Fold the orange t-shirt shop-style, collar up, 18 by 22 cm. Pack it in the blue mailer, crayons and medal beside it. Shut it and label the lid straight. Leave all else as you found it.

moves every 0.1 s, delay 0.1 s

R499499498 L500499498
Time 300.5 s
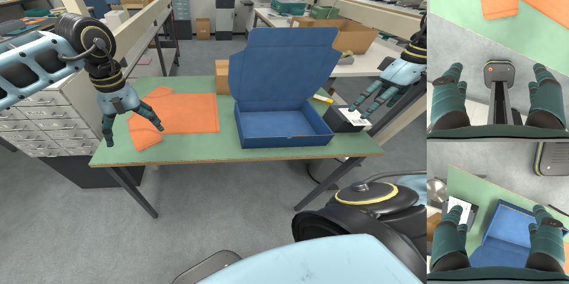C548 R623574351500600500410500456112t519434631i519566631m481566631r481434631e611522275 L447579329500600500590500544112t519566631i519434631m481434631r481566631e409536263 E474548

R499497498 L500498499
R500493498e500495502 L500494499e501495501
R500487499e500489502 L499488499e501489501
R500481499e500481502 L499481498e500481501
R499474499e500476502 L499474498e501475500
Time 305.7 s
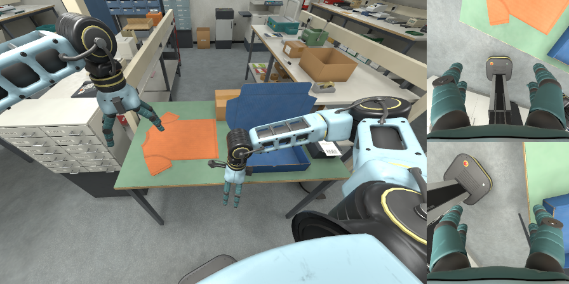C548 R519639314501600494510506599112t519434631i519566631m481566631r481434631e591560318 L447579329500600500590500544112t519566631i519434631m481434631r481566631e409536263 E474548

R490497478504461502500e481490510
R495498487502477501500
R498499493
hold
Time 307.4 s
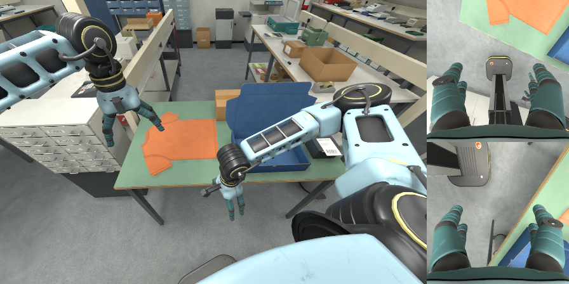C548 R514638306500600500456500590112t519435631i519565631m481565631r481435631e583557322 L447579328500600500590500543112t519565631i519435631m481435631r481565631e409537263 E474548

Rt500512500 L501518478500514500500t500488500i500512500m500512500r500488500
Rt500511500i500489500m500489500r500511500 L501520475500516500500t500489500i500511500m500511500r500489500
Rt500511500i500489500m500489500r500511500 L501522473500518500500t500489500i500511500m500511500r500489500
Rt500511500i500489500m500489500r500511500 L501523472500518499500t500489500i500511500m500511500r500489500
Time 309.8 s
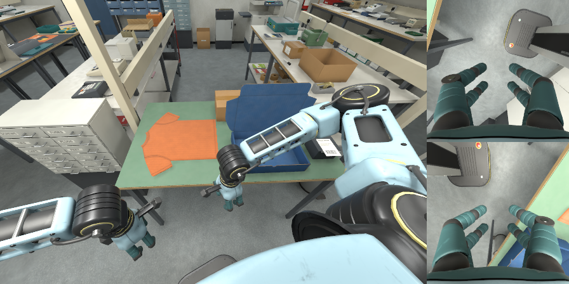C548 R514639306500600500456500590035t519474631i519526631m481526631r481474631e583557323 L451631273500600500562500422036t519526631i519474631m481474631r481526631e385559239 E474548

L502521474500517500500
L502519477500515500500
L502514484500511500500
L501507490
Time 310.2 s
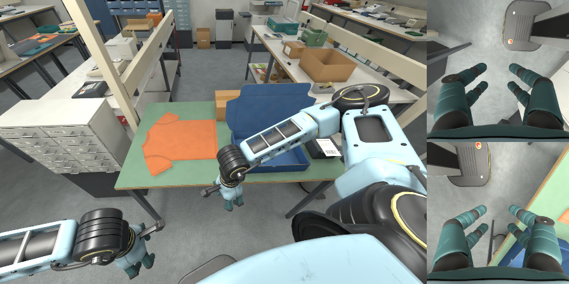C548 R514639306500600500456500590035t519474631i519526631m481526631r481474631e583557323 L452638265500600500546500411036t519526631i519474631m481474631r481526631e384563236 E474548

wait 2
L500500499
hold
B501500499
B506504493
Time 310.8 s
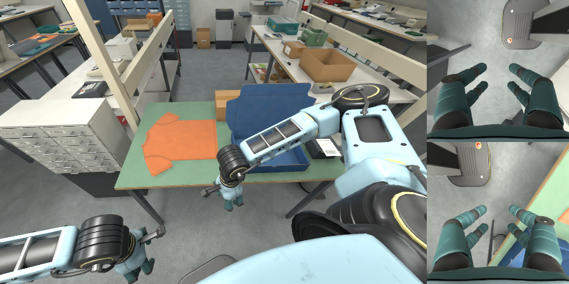C548 R514639306500600500456500590035t519474631i519526631m481526631r481474631e583557323 L452639264500600500544500410036t519526631i519474631m481474631r481526631e384564236 E474548

B515511482
B526519469
B535526457
B543531448
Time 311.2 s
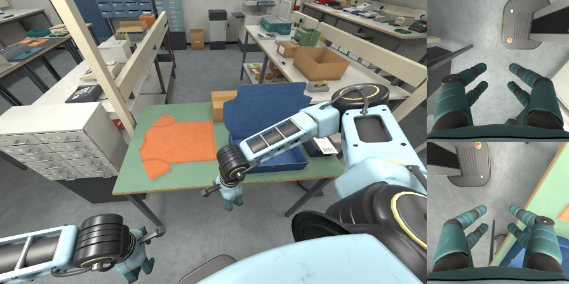C548 R513639306499600500456499590035t519474631i519526631m481526631r481474631e580557324 L451639265499600501544501410036t519526631i519474631m481474631r481526631e380564240 E474548

R498500501 B549534442
B552535439
B552535439
B549533442
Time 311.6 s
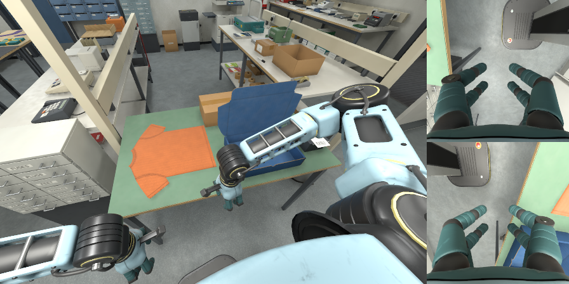C548 R514639306500600500456500590035t519474631i519526631m481526631r481474631e583557323 L452639265500600500544500410036t519526631i519474631m481474631r481526631e382564241 E474548

L502499499500500500500 B544530447
B537526456
L503499498 B528520467
B517512479
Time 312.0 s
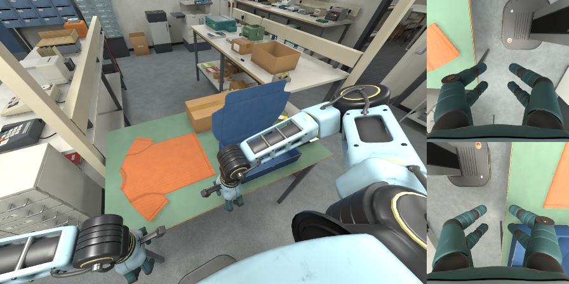C548 R514639305500600500456500590035t519474631i519526631m481526631r481474631e584557322 L452639264500600500544500410036t519526631i519474631m481474631r481526631e384563237 E474548

hold
hold
hold
hold
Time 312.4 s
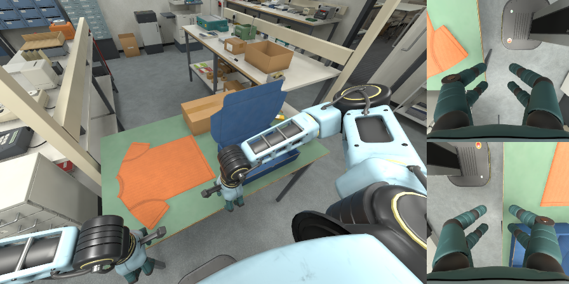C548 R514639305500600500456500590035t519474631i519526631m481526631r481474631e583557322 L452639264500600500544500410036t519526631i519474631m481474631r481526631e384564236 E474548

hold
hold
hold
hold
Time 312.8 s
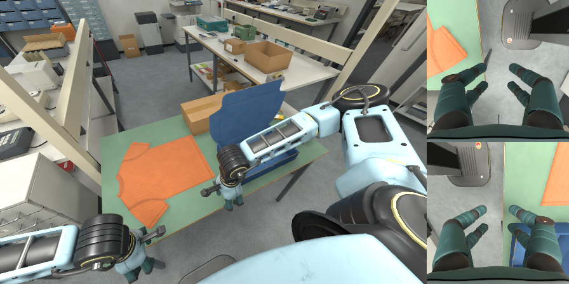C548 R514639306500600500456500590035t519474631i519526631m481526631r481474631e583557322 L452639264500600500544500410036t519526631i519474631m481474631r481526631e384564236 E474548

hold
hold
hold
hold
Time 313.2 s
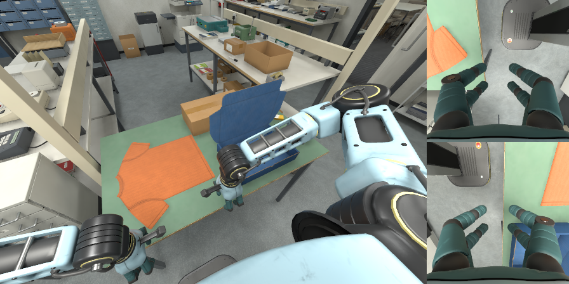C548 R514639306500600500456500590035t519474631i519526631m481526631r481474631e583557323 L452639264500600500544500410036t519526631i519474631m481474631r481526631e384564236 E474548

E510505
E535516
E566530
E588540
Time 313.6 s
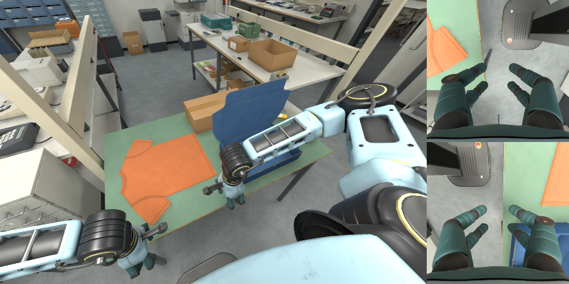C550 R519638305500600500463500593035t519474631i519526631m481526631r481474631e590556316 L455638268500600500537500407036t519526631i519474631m481474631r481526631e385563245 E478550

E589540
E567530
hold
hold
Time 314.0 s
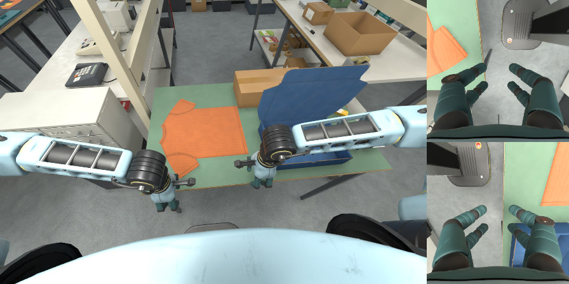C559 R543636297500600500496500600035t519474631i519526631m481526631r481474631e613554284 L470636284500600500503500400036t519526631i519474631m481474631r481526631e396560285 E498559

hold
hold
hold
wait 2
B503500500
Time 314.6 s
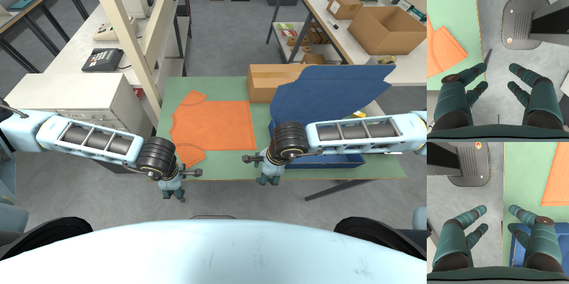C560 R545635295500600500500500600035t519474631i519526631m481526631r481474631e615553280 L471635285500600500500500400036t519526631i519474631m481474631r481526631e398560289 E500560

B512500500
B523499500
B534499501
B542499501
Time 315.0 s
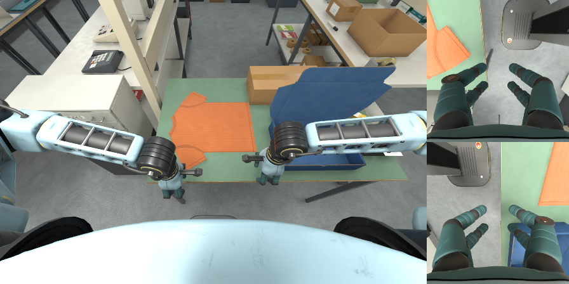C560 R545635297500600501500499600035t519474631i519526631m481526631r481474631e615554285 L471635286500600501500501400036t519526631i519474631m481474631r481526631e398560293 E500560

B549499501
B551498501
B551498501
B548498501
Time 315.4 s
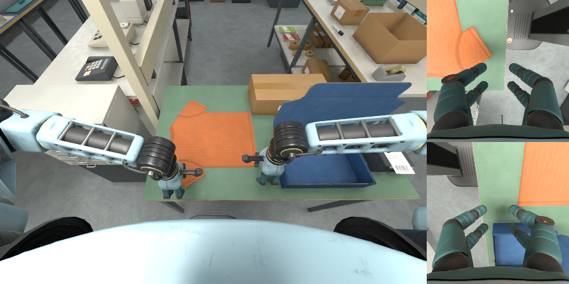C560 R545636296500600500500500600035t519474631i519526631m481526631r481474631e615553280 L471636285500600500500500400036t519526631i519474631m481474631r481526631e398560289 E500560

B542499501
B533499500
B523500500
B512500500
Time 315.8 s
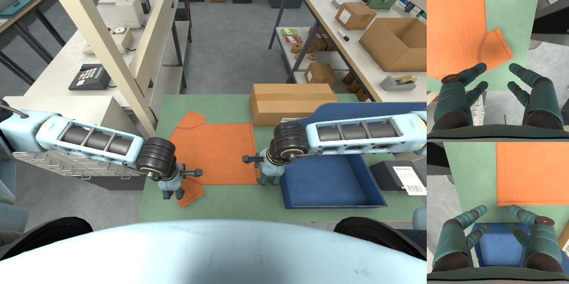C560 R545636294500600500500500600035t519474631i519526631m481526631r481474631e615553279 L471635284500600500500500400036t519526631i519474631m481474631r481526631e398560288 E500560

hold
hold
hold
hold
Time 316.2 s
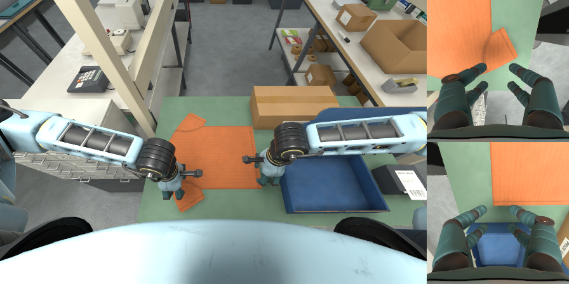C560 R545635295500600500500500600035t519474631i519526631m481526631r481474631e615553280 L471635285500600500500500400036t519526631i519474631m481474631r481526631e398560290 E500560

hold
hold
hold
hold
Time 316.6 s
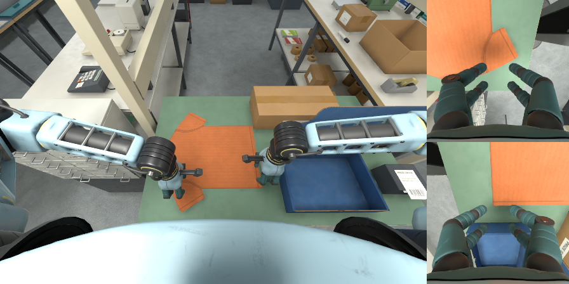C560 R545635295500600500500500600035t519474631i519526631m481526631r481474631e615553280 L471635285500600500500500400036t519526631i519474631m481474631r481526631e398560289 E500560

R500507499 L500507497
R500515500 L499515496
R500523501 L499523495
R499526501 L499527494
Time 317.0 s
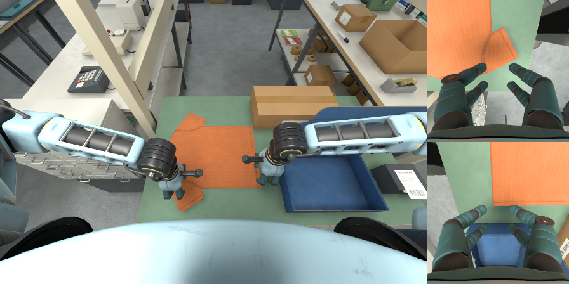C560 R545638296500600500500500600035t519474631i519526631m481526631r481474631e614555281 L471638285500600500500500400036t519526631i519474631m481474631r481526631e398562289 E500560

R499529501 L499529494
R499531501 L499531493
R500533501 L499532493
R500533501 L499533492
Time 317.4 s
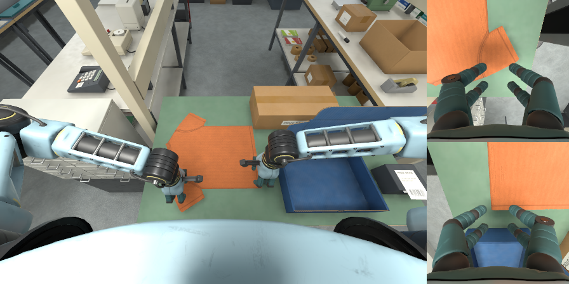C560 R545646296500600500500500600035t519474631i519526631m481526631r481474631e612558283 L471646283500600500500500400036t519526631i519474631m481474631r481526631e399566289 E500560

R500533501 L499534493
R500533501 L499533493
R500532500 L499532494
R500530500 L499530495
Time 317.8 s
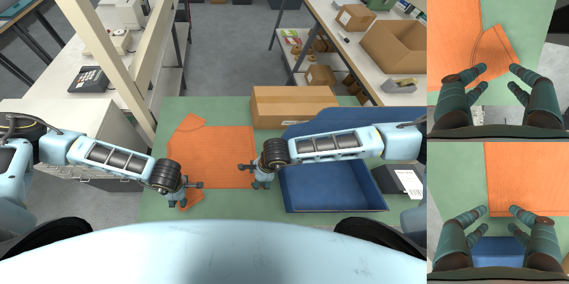C560 R545659297500600500500500600035t519474631i519526631m481526631r481474631e609565285 L471658281500600500500500400036t519526631i519474631m481474631r481526631e402573289 E500560

R499528499 L500528496
R500524500 L500525497
R500517499 L500517498
L500509498
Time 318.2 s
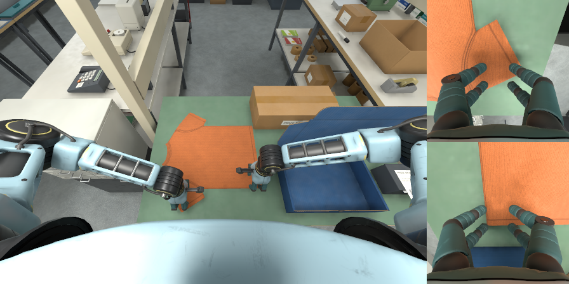C560 R545667297500600500499500600035t519474631i519526631m481526631r481474631e607568286 L471667280500600500500500400036t519526631i519474631m481474631r481526631e404576289 E500560

hold
hold
hold
hold
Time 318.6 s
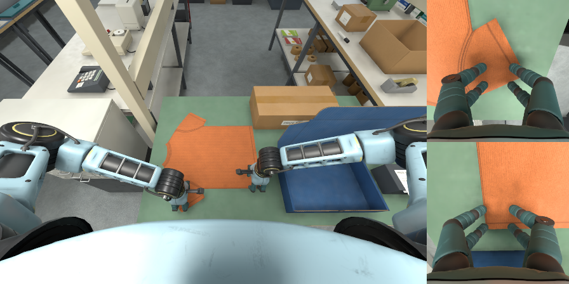C560 R545669297500600500500500600035t519474631i519526631m481526631r481474631e606569286 L471669280500600500500500400036t519526631i519474631m481474631r481526631e404578288 E500560

hold
hold
hold
L500499498
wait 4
R500500499 L499501499
R500501499
R500502499 L500502499
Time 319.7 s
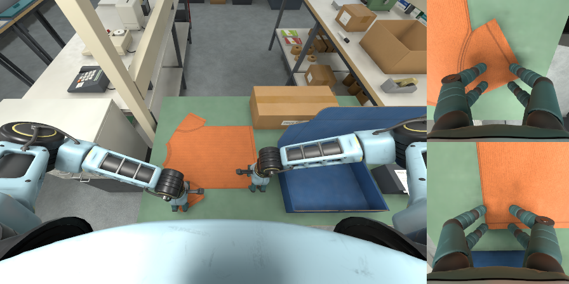C560 R545669297500600500500500600035t519474631i519526631m481526631r481474631e606569286 L471669280500600500500500400036t519526631i519474631m481474631r481526631e404578288 E500560

R499503499 L500502499
L500503499
R500502499
R500502499 L500502500
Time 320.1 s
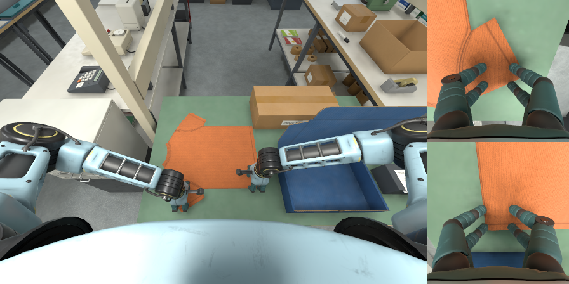C560 R545670297500600500500500600035t519474631i519526631m481526631r481474631e606570287 L471670280500600500500500400036t519526631i519474631m481474631r481526631e404578288 E500560

R500502499 L500502500
R500503499 L500503499
hold
R500502499 L500502499
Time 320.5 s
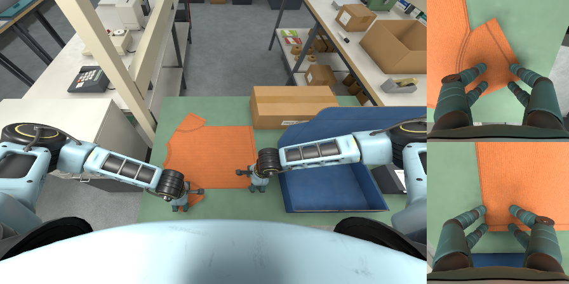C560 R545671297500600500500500600035t519474631i519526631m481526631r481474631e606570287 L471671280500600500500500400036t519526631i519474631m481474631r481526631e404578288 E500560

R500502499 L500502500
R500502500 L500502500
R500502500 L500502499
hold
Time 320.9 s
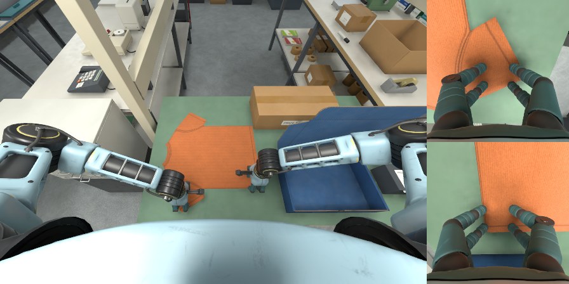C560 R545672297500600500499500600035t519474631i519526631m481526631r481474631e605571287 L471671280500600500500500400036t519526631i519474631m481474631r481526631e405579288 E500560

L500501499
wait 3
R500501499
Rm500501500 L500501499
Ri500501500
R500502499 L500502499
Ri500501501m500501501
Lt500501501
R500501499i500502501 L500501499
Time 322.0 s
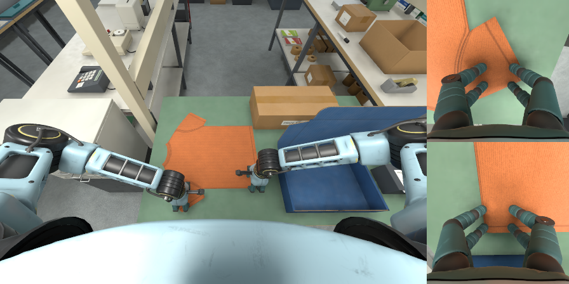C560 R545672298500600501499499600035t519474631i519525631m481525631r481474631e605571287 L471672280500600500500500400035t519526631i519474631m481474631r481526631e405579289 E500560

Rm500502501
hold
Ri500499500m500499500r500501500 Lt500499500i500501500m500501500r500499500
R500502500t500506499i500490498m500490498r500510498 L500502500t500494499i500509498m500509498r500491498
R500502501t500513497i500480494m500480494r500520494 L500502501t500488496i500518494m500518494r500482494
R500501501t500521493i500469487m500469487r500530487 L500501502t500480493i500529488m500530488r500471488
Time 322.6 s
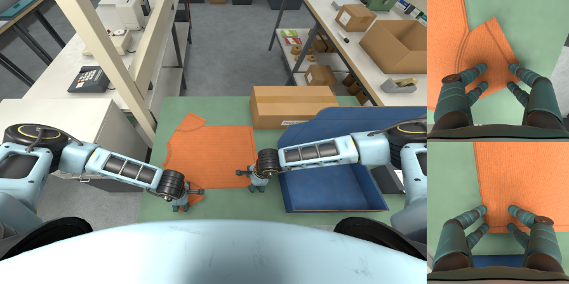C560 R545672298500600501500499600029t519477630i519523631m481523631r481478630e605571287 L471672280500600500500500400031t519524631i519477630m481477631r481522630e405579288 E500560

R500501501t500522491i500467483m500467483r500531484 Lt500477490i500532484m500532484r500468484
R499500501t500515494i500479490m500479490r500520491 L500500502t500483494i500523489m500523489r500477489
R499500501t500508498i500489496m500485494r500514495 Lt500490497i500513495m500513495r500487495
R500501501t500507499i500491497m500487495r500512496 L499501502t500491498i500510497m500512496r500489496
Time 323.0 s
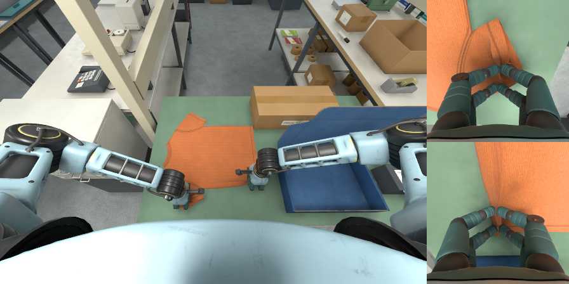C560 R545672298500600500500500600000t519489627i519505625m481509627r481492626e605571287 L471672281500600500500500400000t519510627i519496624m481494625r481505625e405579288 E500560

R500502502t500510497i500488495m500483492r500515493 L499502502t500490497i500512496m500513495r500488495
R500502502t500511496i500486493m500482491r500516492 L500502502
R500502503t500513494i500483491m500479489r500519490 L500503502t500488495i500515493m500516492r500484492
R500502504t500516492i500479487m500475485r500524486 L500503503t500487494i500516491m500517491r500483491
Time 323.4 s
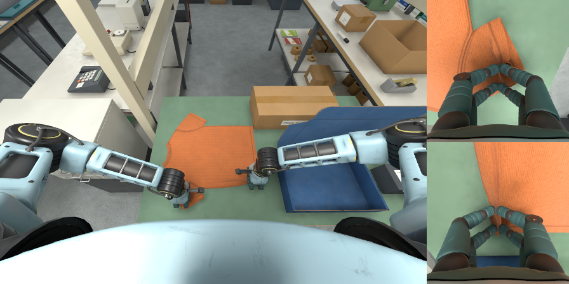C560 R545673299500600500499500600000t519490628i519505627m481508628r481492627e605571288 L471673282500600500500500400000t519509628i519496627m481495627r481506627e405579289 E500560

Rt500517491i500478486m500474484r500525485 L500502504t500484493i500519489m500520488r500479488
R500502505t500518491i500477485m500473483r500526484 L500502505t500482491i500521486m500523485r500477485
R500501505 L500502505i500522486r500476485
R500501505 L500501504t500483491i500522485m500524484r500475484
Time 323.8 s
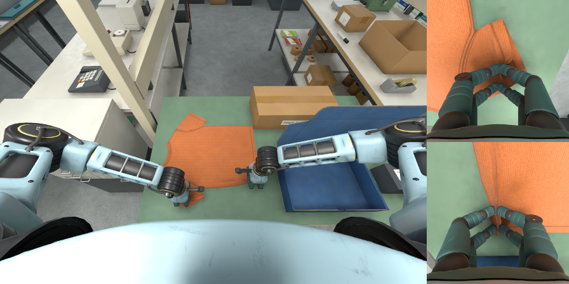C560 R545673300500600500500500600000t519490628i519505627m481508628r481492628e604571288 L471673283501600500500500400000t518507628i519497626m481495627r481505627e405579289 E500560

R500501504 L499501504
R500502503r500527484 L499502503
hold
R500501502
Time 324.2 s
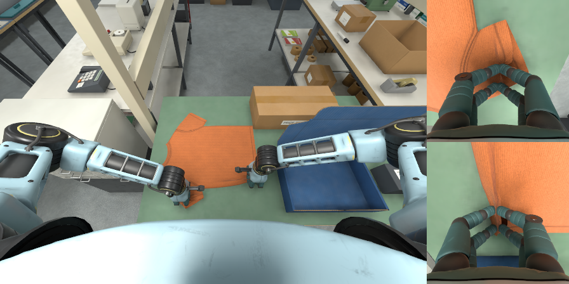C560 R545672301500600500500500600000t519490628i519505627m481508628r481491628e604571289 L471673283500600500500500400000t518507628i519497626m481495627r481505627e405579289 E500560

L500501501
hold
hold
hold
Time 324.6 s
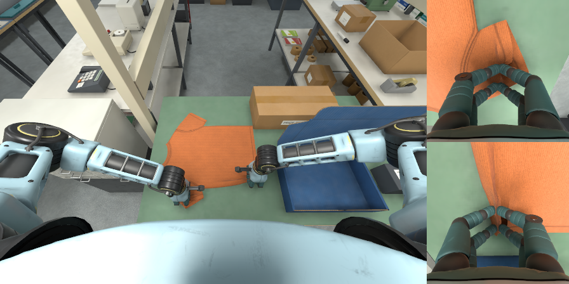C560 R545672301500600500500500600000t519490628i519505627m481508628r481492628e604571288 L471673283500600500500500400000t518507628i519497626m481495627r481505627e405579289 E500560

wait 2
R501500501 L499497502
R501498502 L499493503
R501496502 L499489503
R500494501500501500500 L500486503
R500493499t500518491 L500485503m500525484
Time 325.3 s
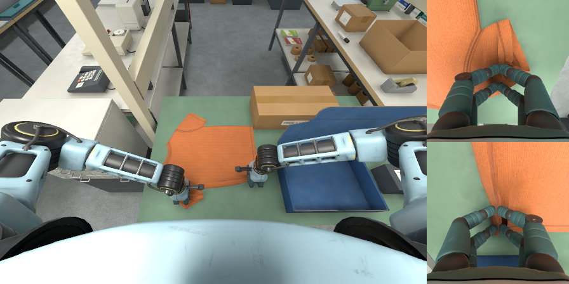C560 R545672301500600500500500600000t519490628i519505627m481508629r481492628e605570287 L471670284500600500500500400000t518507628i519497626m481495627r481505627e404577289 E500560

R500492499i500476485m500472482 L500484505t500483491
R500493501 L499485507t500502503i500495505m500497504r500503504
R500495501r500527483 L499489506i500496505m500498504
Lt500500502m500499503r500501503
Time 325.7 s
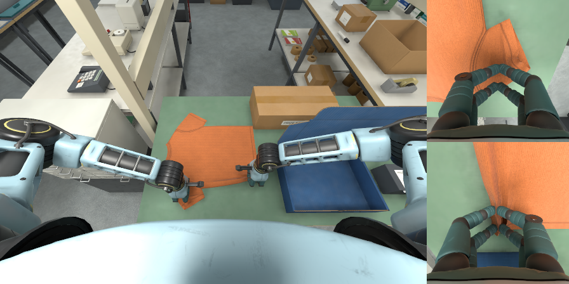C560 R545670301500600500500500600000t519490629i519505627m481508629r481492628e605569287 L471666286500600500500500400000t518508630i519495628m481494629r481506629e403574289 E500560

L500497501t500497501i500501502m500503501r500497501
Lt500496500
Lt500497498i500506497m500507497r500494497
Lt500487493i500521489m500521489r500479489
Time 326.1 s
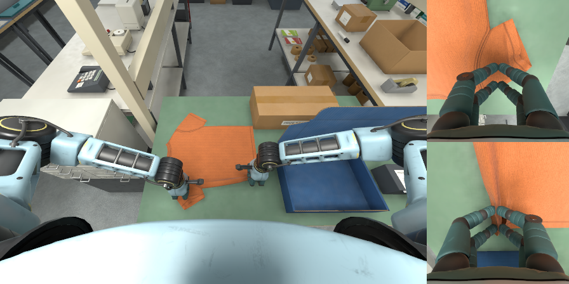C560 R545669301500600500500500600000t519490629i519505627m481508629r481492628e605569287 L471664287500600500500500400000t518507631i519494632m481493632r481507632e403574289 E500560

Lt500486493i500522487m500523487r500478487
L499501497t500499498i500506495m500507495r500493495
L499502495t500519501i500481500m500482500r500518500
L499502493t500528501i500468500m500471500r500530500
L499502492t500527501m500470501r500530501
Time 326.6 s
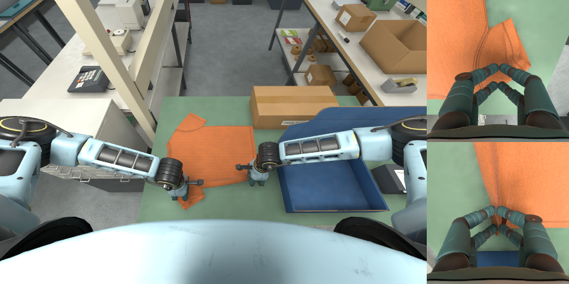C560 R545669301500600500500500600000t519490629i519505627m481508629r481492628e605569287 L470665286500600500500500400021t518521631i519484631m481484631r481517631e403574289 E500560

L499502491r500520500
L498503491i500491500
L498503492
L498503492i500499500m500499500r500501500
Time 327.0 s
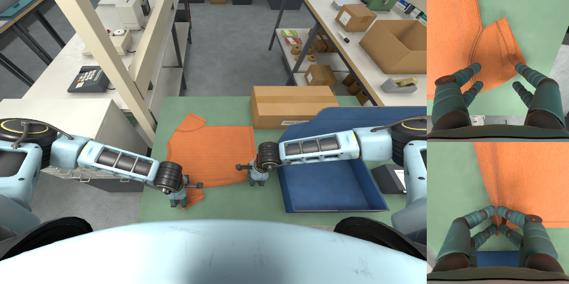C560 R545669301500600500500500600000t519490629i519505627m481508629r481492628e605569287 L470666283500600500500500400056t518536631i519464631m481464631r481536631e403575289 E500560

L499503492
L499502493
hold
hold
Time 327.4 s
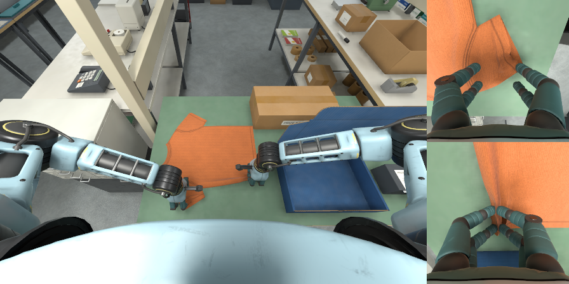C560 R545669301500600500500500600000t519490629i519505627m481508629r481492628e605569287 L470667281500600500500500400056t518536631i519464631m481464631r481536631e402576288 E500560

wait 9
L500503499
L500506499
L500509498
L499510499
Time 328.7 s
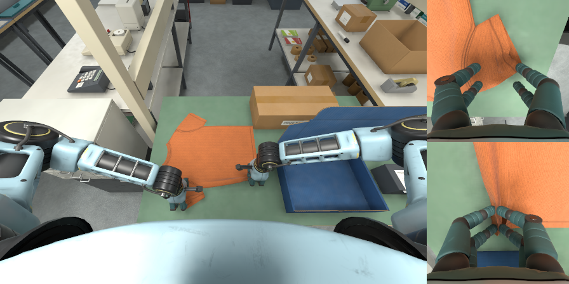C560 R545669301500600500500500600000t519490629i519505627m481508629r481492628e605569287 L470668281500600500500500400056t518536631i519464631m481464631r481536631e403577288 E500560

L499510499
L500509498
L500507498
hold
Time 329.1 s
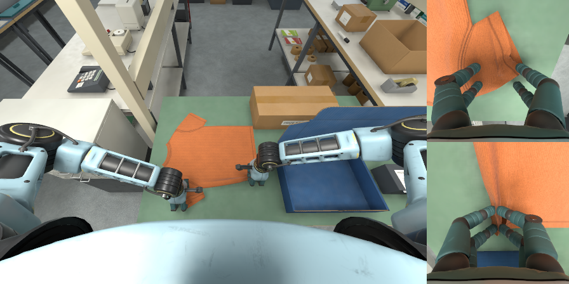C560 R545669301500600500500500600000t519490629i519505627m481508629r481492628e605569287 L469671281500600500500500400056t518536631i519464631m481464631r481536631e403578288 E500560

L500501499
hold
hold
Lt500499500
L500501499
hold
L500502499
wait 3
Lm500501499
hold
hold
L500502499
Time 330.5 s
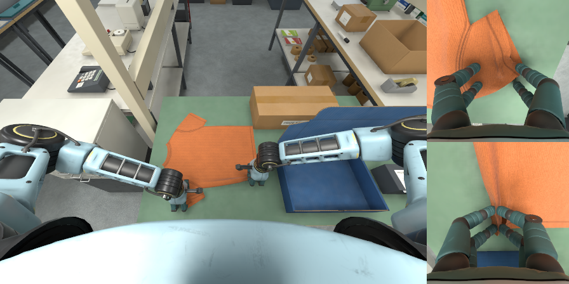C560 R545669302500600500500500600000t519490629i519505627m481508629r481492628e605569287 L470672281500600500500500400056t518536631i519464631m481464630r481536631e404579288 E500560

Lm500501500
L500502500t500496500i500506500m500506500r500494500
L500502501t500489499i500517498m500517498r500483498
L500501502t500480496i500529493m500529493r500471493
L500502502t500473492i500538486m500538486r500464486
L499501502t500478493i500530488m500530488r500472488
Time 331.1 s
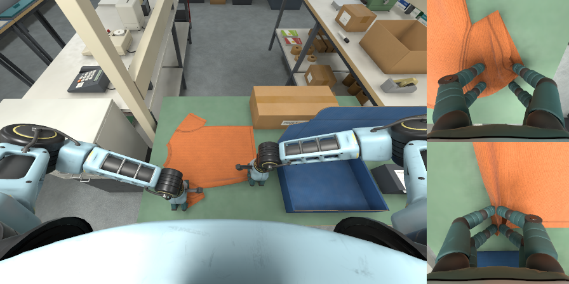C560 R545669302500600500500500600000t519490629i519505627m481508629r481492628e605569287 L470672281500600500500500400025t518523629i519482628m481482628r481517628e404579288 E500560

L499501502t500489498i500512497m500512497r500489497
L499500502t500497501i500501502m500505500r500495500
L500500502t500504503i500492505m500496503r500504503
L500500502t500510504i500483507m500487505r500513505
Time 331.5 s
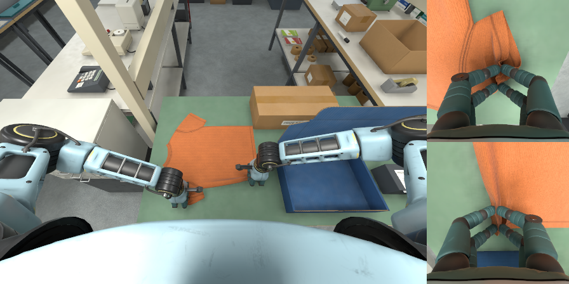C560 R545669301500600500500500600000t519490629i519505627m481508629r481492628e605569287 L469672282500600500500500400000t518511627i519496624m481492626r481508626e404578288 E500560

L500500502t500513504i500481506m500484505r500516505
L500500502t500510504i500487504m500488504r500511504
L500502502t500508503i500491503m500491503
L499502502t500501500i500502500m500501500r500496499
